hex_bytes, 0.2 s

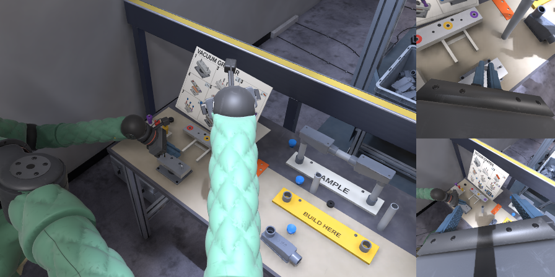R 54 608 718, 1 59 81, 96 -23 15, 110. L -119 1053 931, 68 73 7, 9 1 -100, 8. Camera 1153, 0 72 69, 100 0 0

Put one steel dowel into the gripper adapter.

7FF8007FF8008008000007E7874885800800800FFF
